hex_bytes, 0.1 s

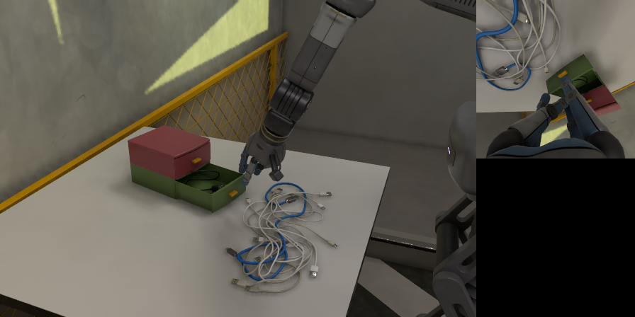R 33 482 952, -30 88 38, -76 -46 47, 0, tips 0 19 114, 22 0 132, 0 24 131, -23 0 131. Camera 579, 0 42 91, 100 0 0

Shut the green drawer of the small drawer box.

8057ED83F8037F880BFFF80080080080080080080080C805800800800
